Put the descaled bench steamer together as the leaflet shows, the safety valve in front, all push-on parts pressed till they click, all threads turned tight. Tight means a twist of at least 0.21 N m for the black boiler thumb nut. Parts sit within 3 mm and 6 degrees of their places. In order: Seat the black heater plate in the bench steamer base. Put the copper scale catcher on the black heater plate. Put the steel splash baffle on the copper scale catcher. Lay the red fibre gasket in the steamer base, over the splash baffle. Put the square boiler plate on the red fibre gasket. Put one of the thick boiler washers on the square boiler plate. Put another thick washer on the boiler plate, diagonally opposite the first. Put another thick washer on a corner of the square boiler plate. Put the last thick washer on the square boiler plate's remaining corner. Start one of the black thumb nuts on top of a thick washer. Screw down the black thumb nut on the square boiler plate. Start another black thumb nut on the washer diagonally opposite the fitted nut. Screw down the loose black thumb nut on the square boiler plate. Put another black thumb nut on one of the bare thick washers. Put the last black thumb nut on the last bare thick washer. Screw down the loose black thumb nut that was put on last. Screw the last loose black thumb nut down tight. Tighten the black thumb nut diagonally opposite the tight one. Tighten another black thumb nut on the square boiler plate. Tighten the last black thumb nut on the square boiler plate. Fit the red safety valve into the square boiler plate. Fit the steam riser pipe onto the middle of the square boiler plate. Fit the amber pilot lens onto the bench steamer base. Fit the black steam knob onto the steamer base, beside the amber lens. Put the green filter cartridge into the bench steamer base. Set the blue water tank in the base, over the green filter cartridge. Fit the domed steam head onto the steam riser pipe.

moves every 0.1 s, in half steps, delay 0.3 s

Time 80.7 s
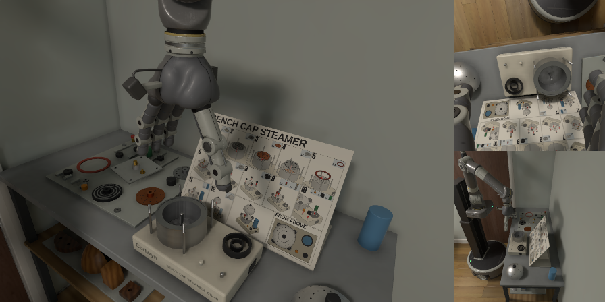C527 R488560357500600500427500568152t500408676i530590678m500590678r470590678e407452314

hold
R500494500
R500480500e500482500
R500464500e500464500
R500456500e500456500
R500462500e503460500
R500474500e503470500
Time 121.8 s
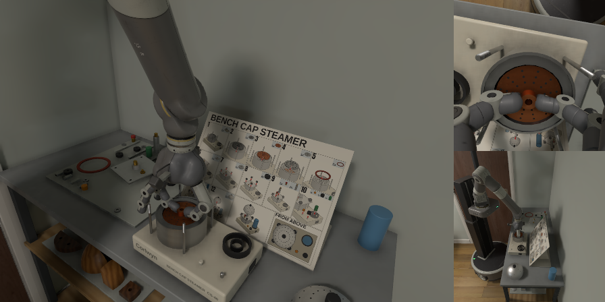C527 R482610380500600500411500545014t500479657i530594677m500517659r470594676e454462327

Rt500499500m500500501
Rt500498500m500502500
Rt500497500m500503500
Rt500496500m500503499
R500500500t500495500i500515492m500506499r500514493
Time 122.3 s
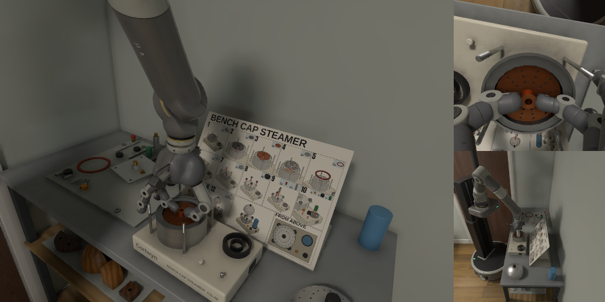C527 R482610380500600500411500545017t500478657i530594677m500518660r470594676e454462327

Ri500517491m500505500r500517491
Rt500498501i500517490r500520488
Ri500516489r500514491
R500498500i500513490r500511492
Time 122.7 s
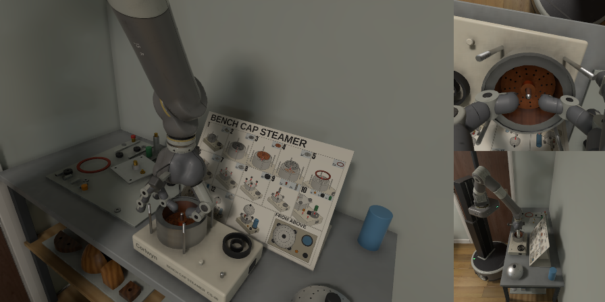C527 R482610380500600500411500545026t500474657i530602673m500523659r470601673e454462327

R500484500i500509492r500509493
R500466500
R500448500i500505496
R499436504500504500500i500503497
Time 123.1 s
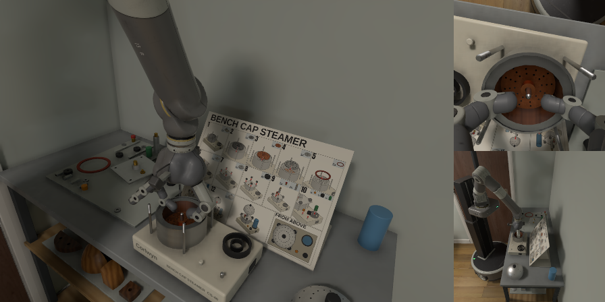C527 R482609380500600500411500545029t500472658i530621660m500525660r470621660e453462327

R499422513499510502500i500503497
R499414523499518502500i500505496
R497414537500530500500i500503497
R495420551500540500500i500503497
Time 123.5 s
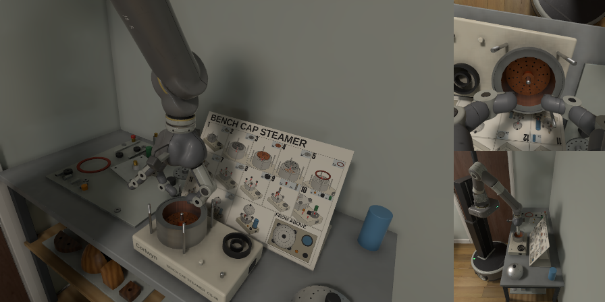C527 R482595381500600500412500548029t500472658i530619662m500525660r470624657e445454324

R495428567499550502500i500505496
R493438578500558503500i500503497
R492448586502566501500i500504497
R491458590500570500500i500505496e502504547
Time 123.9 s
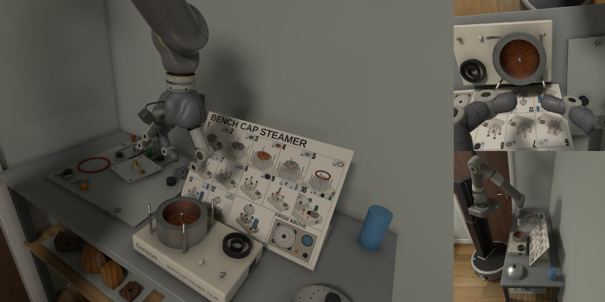C527 R481577392500600500430500572029t500472658i530619662m500525660r470624657e435448329

R490468594500572500500i500505496
R491480593500574500500
R490488594500574500500i500501499
R490494594500574500500i500501499
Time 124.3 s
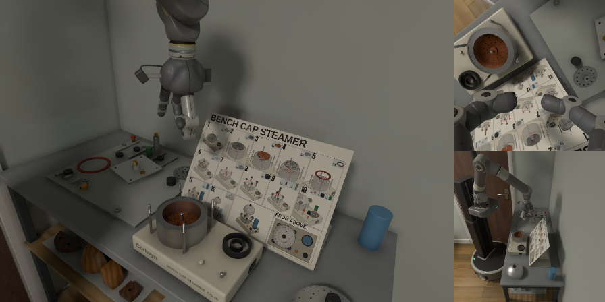C527 R480568409500600500469500595029t500472658i530623659m500525660r470624657e434447336

R491504596500574500500i500502498
R491514596501574498500
R491522593501572498500
R489530589501570498500
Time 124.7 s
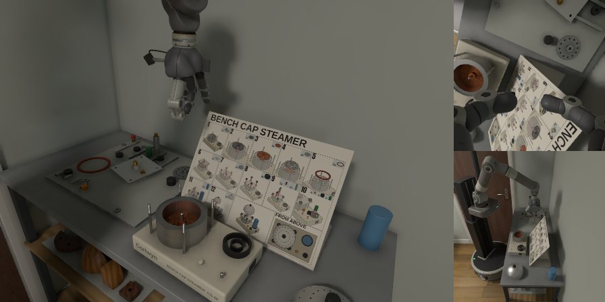C527 R478566433499600499533501594029t500472658i530623659m500525660r470624657e437453355

R490542582501564498500
R492554573501556498500i500503497e511548560
R496564557501546498500
R497576543503534500500
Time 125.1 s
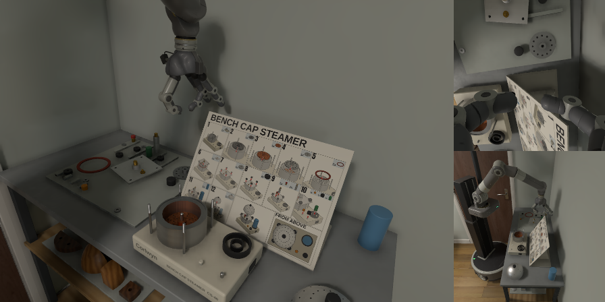C527 R476573452499600499577502564029t500472658i530623659m500525660r470624657e439463371

R499596526504520498500
R501614511503510497500
R500616500
R498606499
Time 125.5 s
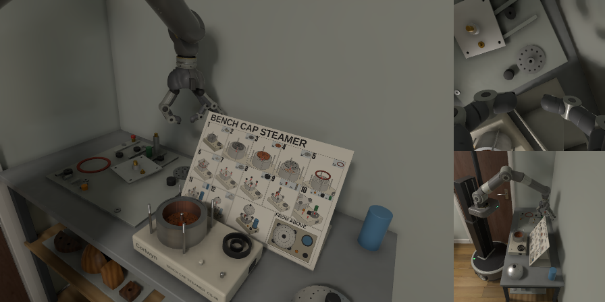C527 R475589463499600499591501541029t500472658i530622659m500525660r470624657e442474382

R500590497503498500500
R500574497
R501560498
R501548498e513530506
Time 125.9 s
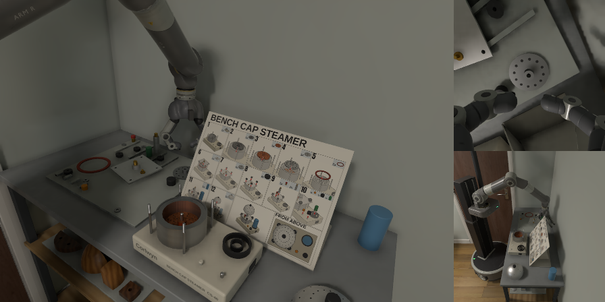C527 R474613463499600499592501539029t500472658i530622659m500525660r470624657e446486389

R501526498
R501508498
hold
hold
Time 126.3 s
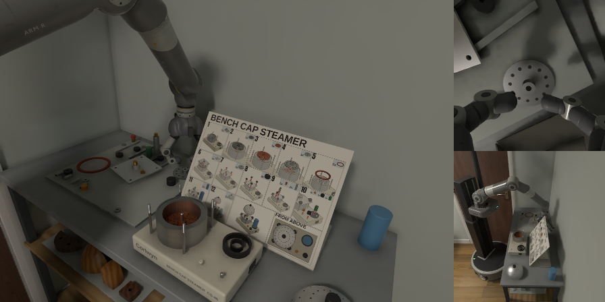C527 R475623463499600500592501540029t500472658i530622659m500525660r470624657e448492391

R501508498
R500518497
R498524499
R500522500
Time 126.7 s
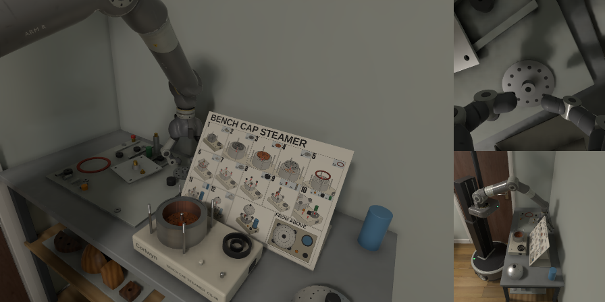C527 R475624463500600500592500540029t500472658i530622659m500525660r470624657e448492391

R500520500
R498518499
R500518500
R500516500
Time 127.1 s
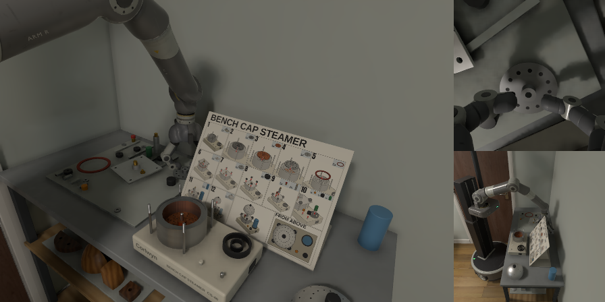C527 R474629463500600500592500540029t500472658i530622659m500525660r470624657e449495392

R501514498
R501510498
hold
Rm500501501
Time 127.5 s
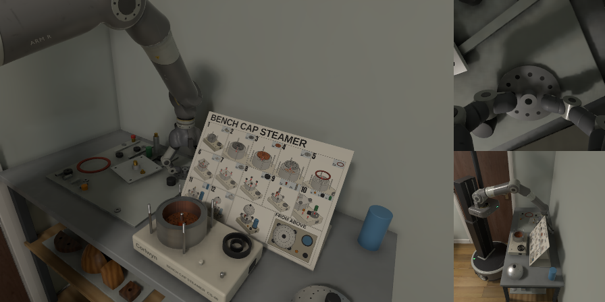C527 R474632463500600500592500540029t500472658i530622659m500525660r470624657e449498393

hold
R498504499
Rt500504500i500502498m500497501
Rm500496501
Rt500504500m500496500
Rt500503500m500495500
Rt500503500
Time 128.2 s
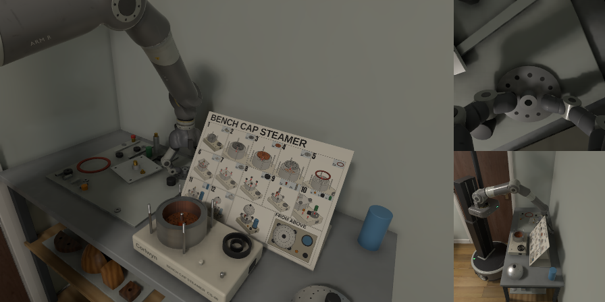C527 R474632463500600500592500540026t500474658i530622660m500524660r470624657e449498393

Rm500496501
Rt500499500m500500501
Rt500505497i500501499m500489495r500497503
Rt500513493i500498502m500479487r500493506
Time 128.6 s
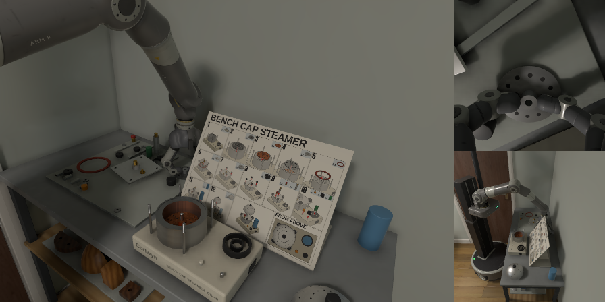C527 R474632463500600500592500540018t500477658i530621660m500519660r470624657e449498393

Rt500518490i500494505m500472482r500493506
Ri500492506m500474483r500492506
R500496500t500518491i500492506m500472483r500492506
R500490500i500494504r500492506
R500484500i500494504m500472482r500492505
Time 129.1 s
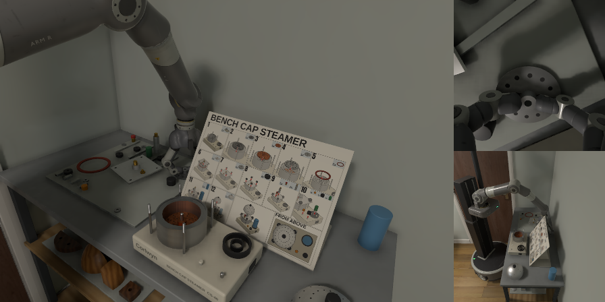C527 R474633463500600500592500540014t500479656i530617663m500517658r470618663e449498393

R500480500i500494504m500471481r500493505
R500478500i500494504r500494503
R500478500
R500484500
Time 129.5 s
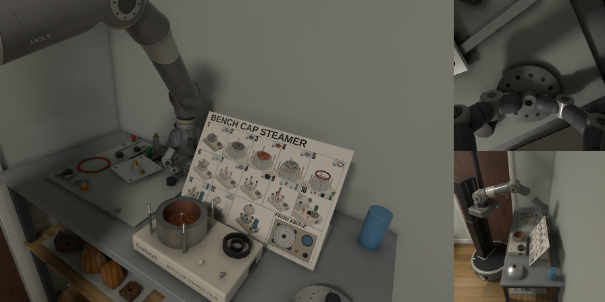C527 R474630463500600500592500540014t500480657i530609670m500517659r470608670e449496392

R500492500i500500499r500496502
Ri500501499r500494503
Ri500499500r500494503
Ri500495502m500471480r500496502
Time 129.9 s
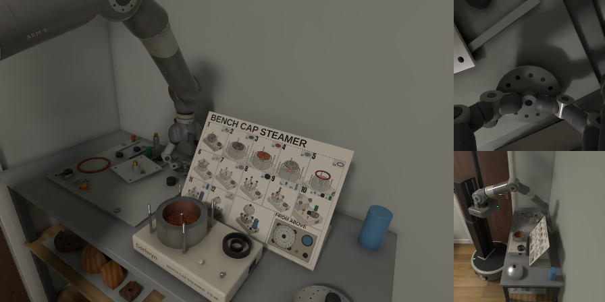C527 R474627463500600500592500540014t500480657i530604673m500517659r470603673e448494392

Rr500497501
R500496500i500495502
R497482500i500495502
R493464499
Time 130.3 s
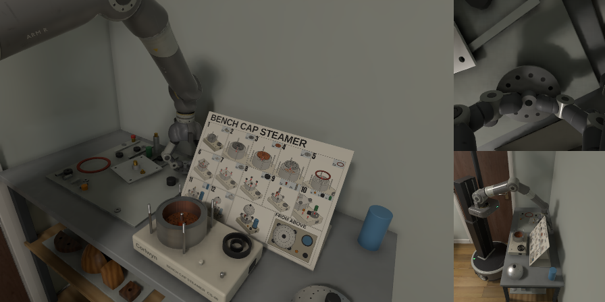C527 R474626463500600500592500540014t500480657i530602673m500517659r470597675e448494392

R479450497
R460444497
R442440497
R430436495e466442484
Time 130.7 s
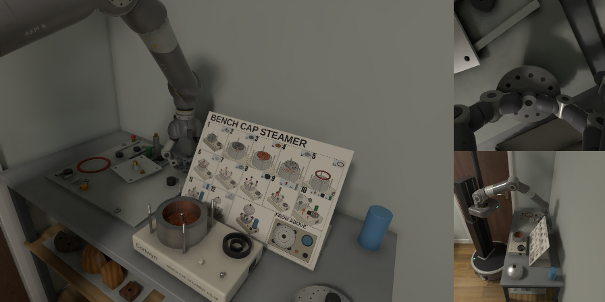C527 R473621462500600500592500540014t500480657i530595676m500517659r470595676e446488390

R431426488e466436476
R442416479499498502500e465432464
R459416449499494502500e469426444
R477422419499492502500e473422427
